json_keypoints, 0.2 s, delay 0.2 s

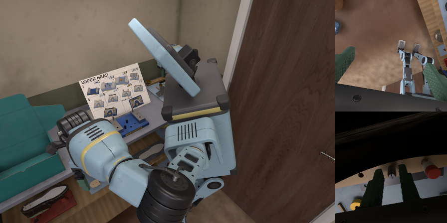R 203 -812 914, -1 0 -100, -75 -66 1, 25. L 384 340 1185, 0 0 -100, 0 -100 0, 110. Base. Camera 133 712 1770, 1 -77 -64, -100 -4 3
{"right": {"points": [203.6, -811.1, 1033.7, 219.6, -797.1, 913.6, 186.0, -826.3, 913.9]}, "left": {"points": [384.3, 339.9, 1304.7, 384.3, 274.9, 1184.7, 384.3, 404.9, 1184.7]}, "base": [0.0, 0.0, 0.000]}

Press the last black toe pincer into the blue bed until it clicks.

{"right": {"points": [202.4, -811.2, 1023.7, 218.6, -797.2, 903.6, 185.0, -826.4, 903.9]}, "left": {"points": [384.4, 339.9, 1304.5, 384.4, 274.9, 1184.6, 384.4, 404.9, 1184.5]}, "base": [0.0, 0.1, 0.000]}
